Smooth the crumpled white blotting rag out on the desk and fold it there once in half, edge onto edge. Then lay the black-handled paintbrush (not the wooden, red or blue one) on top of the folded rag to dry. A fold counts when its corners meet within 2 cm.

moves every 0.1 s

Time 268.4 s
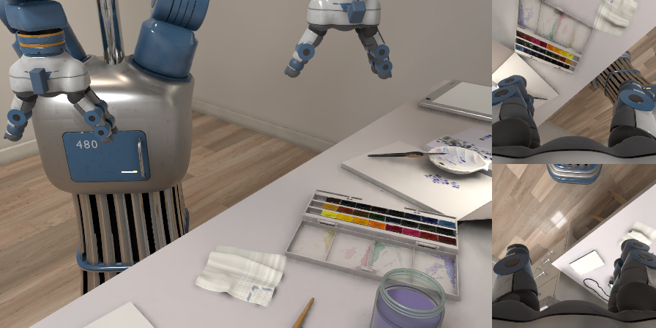C528 R427562401500600500600500506115t500428616i515570617m485570617e380466446 L535542417500600500400500494114t500572616i515429617m485429617e499459479

Li500501500m500501500
R499500500 L497503498500502500500t500495500i500505500m500505500
R497500501 L492510494500506500500i500505500m500505500
R494499501 L486517489500511499500i500504500m500504500
R492499501 L480524484501515499500t500495502i500504501m500504501
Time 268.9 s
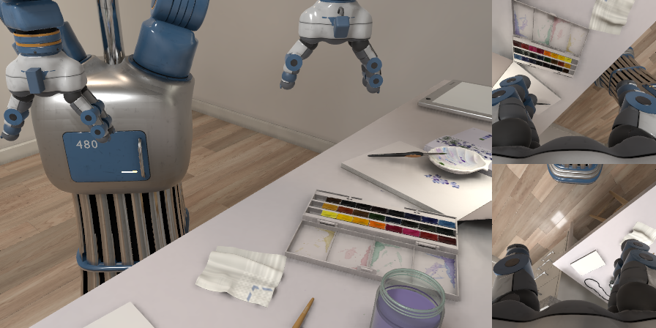C528 R425562401500600500600500506115t500428616i515570617m485570617e379465446 L530547414501600500400501506109t500567616i515435618m485435618e498460477

R491500501 L477527482501518499500t500499500i500499500m500499500
R490500501 L477529481501519499500i500500499m500500499
R488500501 L476529481500518499500
R487500501 L475529481500518499500
R486499501 L476529481501518499500
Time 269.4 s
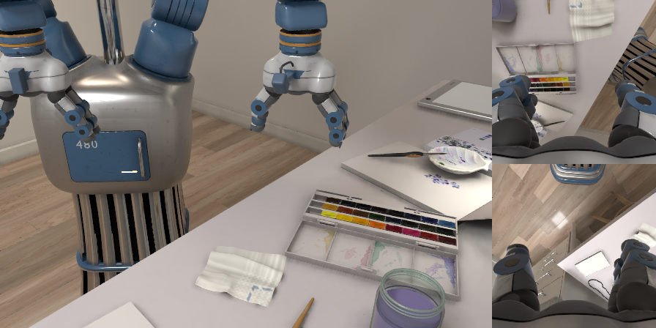C528 R419562401500600500600500506115t500428616i515570617m485570617e376464448 L517564403503600502409502541108t500566616i515435617m485435617e497465465

R484499502 L476529481501518499500
R485500502 L476530481501519499500
R486500502 L476532481501519499500
R487500501 L478535482501517499500
R489500501 L480538484501515500500
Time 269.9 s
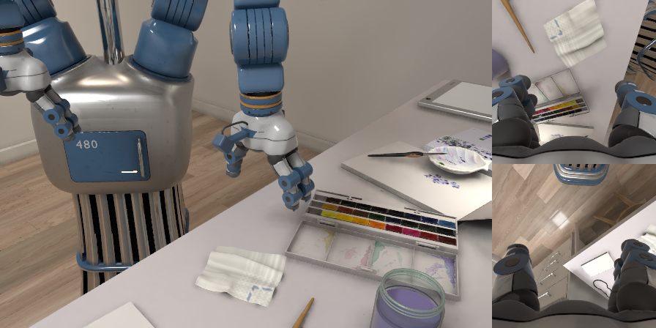C528 R411562402500600500600500506115t500428616i515570617m485570617e371463450 L504583393506600503428502570108t500566616i515435617m485435617e494476450

R490500501 L483540487501513500500
R492499501 L487540490500511499500
R494499501 L490535492500508500500
R495500501 L493527495500506500500
R497500501 L496517497
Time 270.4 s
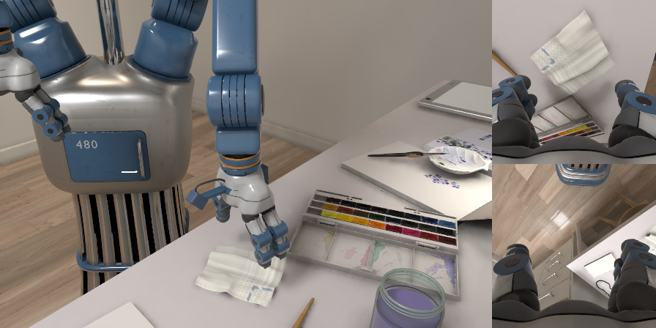C528 R407562402500600500600500506115t500428616i515570617m485570617e368462451 L498602388506600503441501581108t500566616i515435617m485435617e491490439

L498506499500501500500
hold
hold
L500500501
hold
L500502500t500499500i500501501m500501501
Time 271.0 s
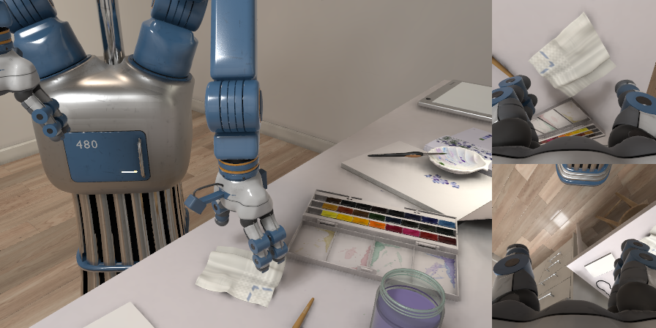C528 R407562403500600500600500506115t500428616i515570617m485570617e368462451 L498602387506600503441501581108t500566616i515435617m485435617e491491438

L498511501500501500500
L497521502500502500500
L498526502
L499526501499501500500
L499521501
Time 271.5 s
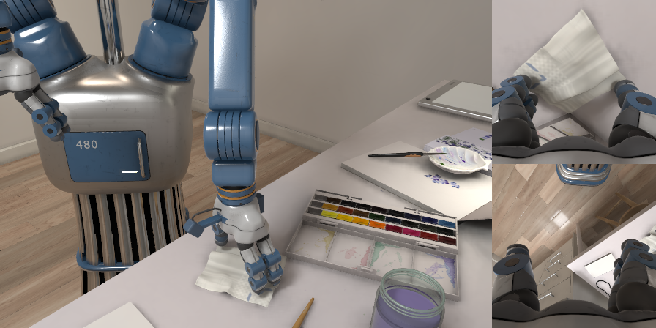C528 R407562403500600500600500506115t500428616i515570617m485570617e368462451 L497615388506600503443501582106t500565616i515436618m485436618e490499435

L499515500
hold
L499503501
hold
hold
L497503507500501499500t500503501i500496500m500496500
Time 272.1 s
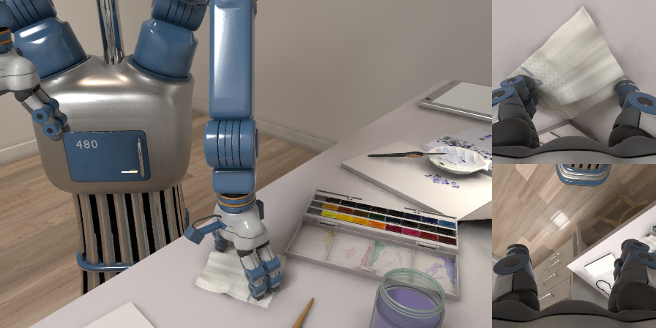C528 R407562403500600500600500506115t500428616i515570617m485570617e368462451 L497617388506600503443501582107t500566616i515436618m485436618e490501434

L494503514t500505500i500493499m500493499
L494502518500502500500i500493499m500495500
L497502519500503500500m500497500
R500499500 L499502519500505499500t500502499
L498501519499506499500
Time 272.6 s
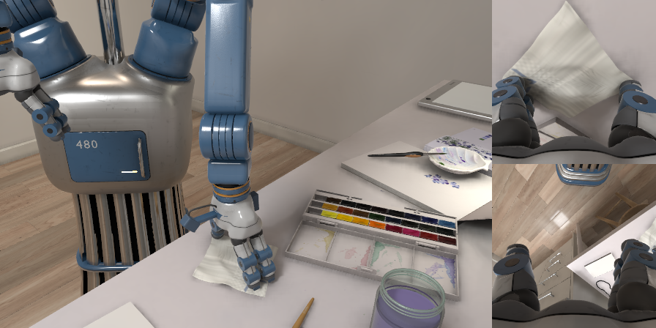C528 R407562403500600500600500506115t500428616i515570617m485570617e368462451 L495617396507600503448501585114t500572615i515427616m485429617e489497435

L497501519499508500500i500501501
L497501518500510500500t500499500
L496501517500513500500t500497501i500502501e500493503
L495501517500515500500t500496502i500503502e499493503
L494501517500516500500t500495502i501504501e497494502
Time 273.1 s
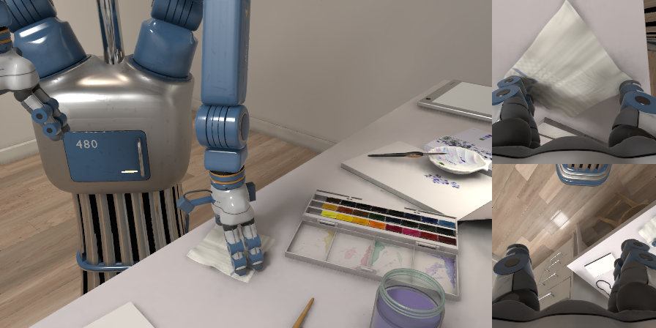C528 R407562403500600500600500506115t500428616i515570617m485570617e368462451 L492617405507600501467501594114t500571615i515427617m485429617e489492437

L495501516500515499500t500494503e495494501
L496502513499512499500t500493503i501504501e494496500
L497502510500508500500t500493503e495498499
L499503506500504500500t500493503i500500501e496499499
Lt500495502i500499500
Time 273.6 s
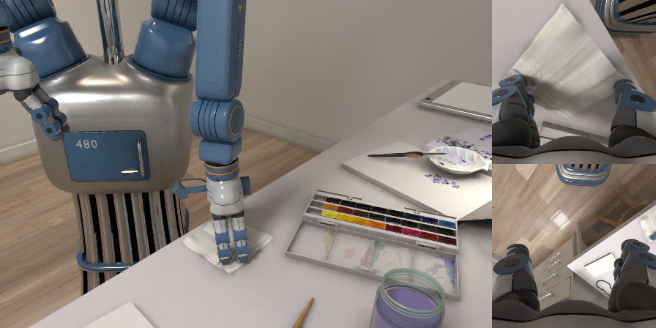C528 R407562403500600500600500506115t500428616i515570617m485570617e368462451 L490616411507600501485500599112t500565618i516431618m485429617e488490438

hold
Lt500497501i499500500
Li499499499
L502499501t500500499i500505499m500506500
L502491501t500494498i500511499m500511500
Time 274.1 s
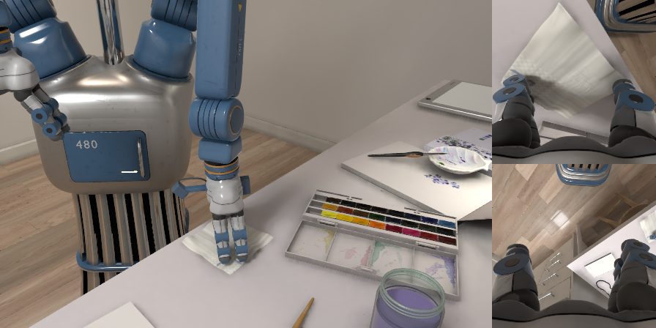C528 R407562403500600500600500506115t500428616i515570617m485570617e368462451 L490616411507600501485500599110t500563619i515431619m485431618e488489438

L499486501497498499500m500511500
L494485504496493498500t500494498i500507498m500510499
L491489506495488497500t500493498i500508499m500510499
L490495507495485496500t500491499i500510500m500510500
L489498508494484496500t500490499i500511500m500511500
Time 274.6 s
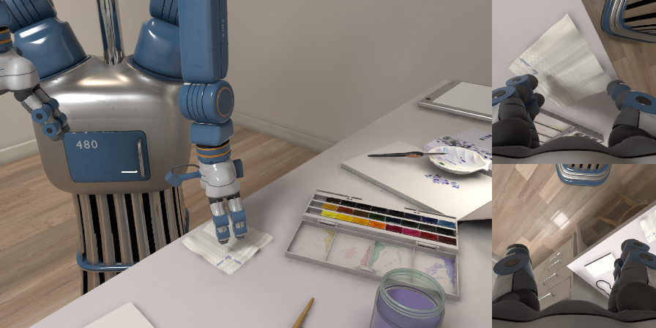C528 R407562403500600500600500506115t500428616i515570617m485570617e368462451 L487610413512599495470508595085t500554616i515446618m485447617e476482439

L488498508493484496500t500499500i500501500m500502500
L488498508493484496500t500494500i500505500m500506500
L489498508493484496500t500497500m500503500
L490500508492485496500t500496500m500504500
L490503507490487495500t500499500i500500499m500501500
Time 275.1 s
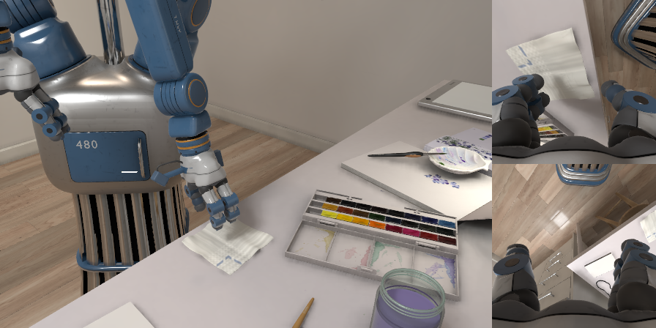C528 R407562403500600500600500506115t500428616i515570617m485570617e368462451 L481610418522597486444524579071t500547616i515453618m485454618e449483438

L491506507489489493500t500494499i500504499m500505499
L492508506488490492500t500499500i500502500m500501500
L493509505487491492500t500497500i500503500m500503500
L494510505487492493500t500502500i500501500m500499500
L495513504489494494500
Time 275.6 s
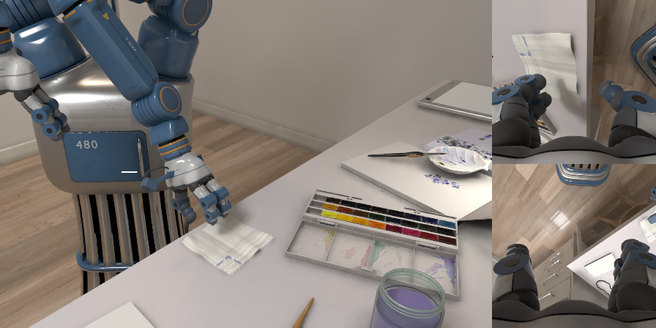C528 R407562403500600500600500506115t500428616i515570617m485570617e368462451 L477614421538587470435549558065t500544616i515455617m485457617e417500442

L497519503493496496500
L498522502497498498500e483531503
L499519501e492523500
L500512501e497514499
hold
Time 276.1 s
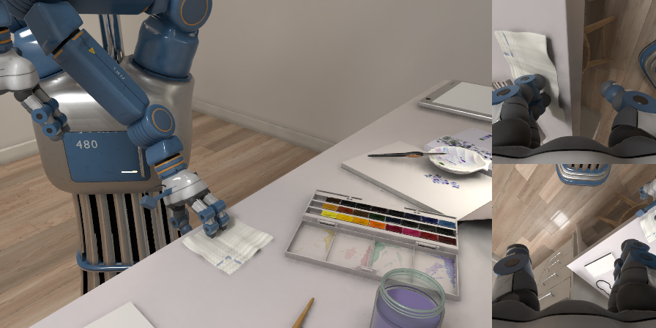C528 R407562403500600500600500506115t500428616i515570617m485570617e368462451 L476623422543583465435555552068t500546616i515455617m485455617e408515444

hold
hold
L494502501500501501500m500502500
L488503501500502501500
L485502502501503500500
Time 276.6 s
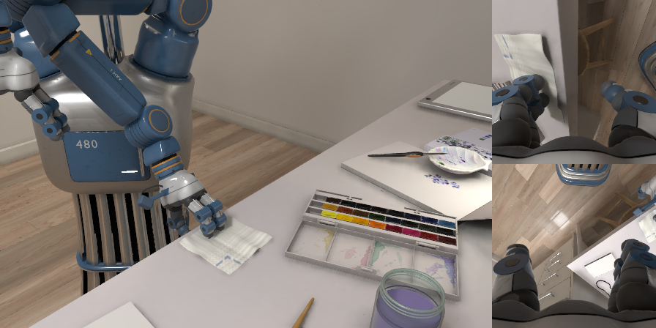C528 R407562403500600500600500506115t500428616i515570617m485570617e368462451 L474624422543583464436556552070t500546616i515453617m484453617e406516446

L484502502i500504500m501504500
L485502502501502501500
L486502502501503501500m501505500
L491501502i501505500m501506500
L496500501i501506500
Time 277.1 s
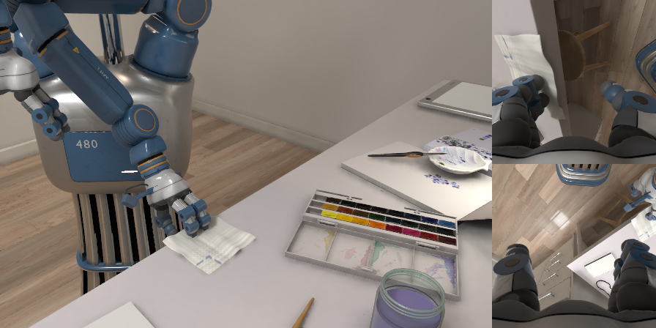C528 R407562403500600500600500506115t500428616i515570617m485570617e368462451 L467624423542583463438556555070t500546616i515453617m485453617e400515451

L502496498m501506500
L506493494m501506500
L512494488i500502500m500502500
L515497484i500499500m500498500
L516499484i500498500
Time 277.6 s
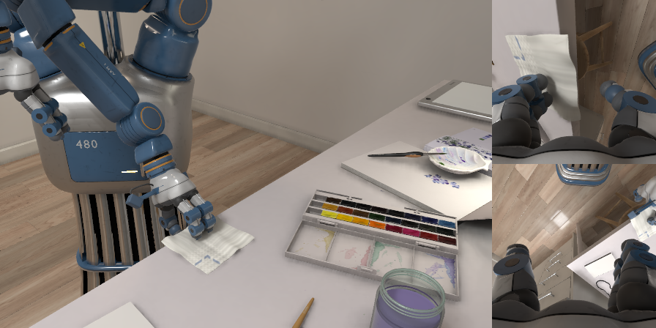C528 R407562403500600500600500506115t500428616i515570617m485570617e368462451 L471621418541583463438555556065t500546616i515458617m485458617e406512446

L514500486
L509500492500501500500i500498500
hold
hold
hold
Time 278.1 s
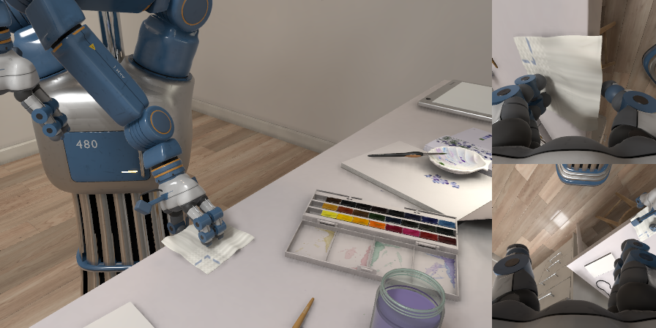C528 R407562403500600500600500506115t500428616i515570617m485570617e368462451 L475622414541583463438555556067t500546616i515456617m485456617e411512442

hold
L499499501t500497500i500503500m500503500
L498498502t500495500i500505500m500505500
L497498502
L498498502t500495500i500505500m500505500
L498498502t500495500i500505500m500505500
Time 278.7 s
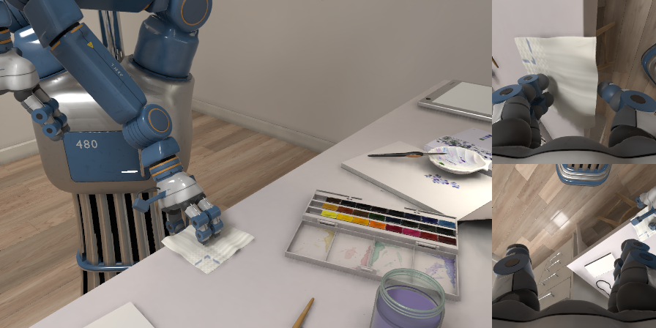C528 R407562403500600500600500506115t500428616i515570617m485570617e368462451 L474621415541583463438555556059t500542616i515460617m485460617e410511443

L498499502t500495500i500505500m500505500
L498499502t500495500i500505500m500505500
L498498502t500495500i500505500m500505500
L498498502t500495500i500505500m500505500
L498498502t500495500i500505500m500505500
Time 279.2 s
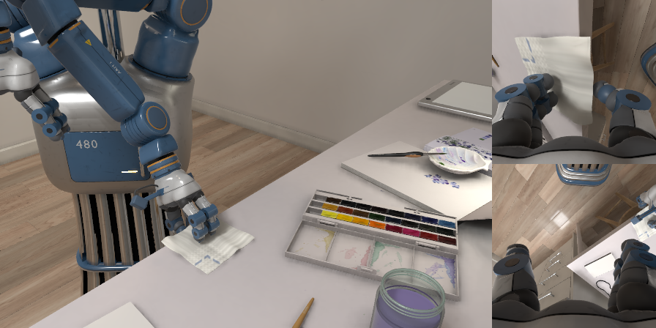C528 R407562403500600500600500506115t500428616i515570617m485570617e368462451 L473620415541583463438555556045t500535616i515466617m485467617e409510444

L498498502t500495500i500505500m500505500
L498498502t500495500i500505500m500505500
L498498503t500495500i500505500m500505500
L498497503t500495500i500505500m500505500
L498497502t500495500i500505500m500505500
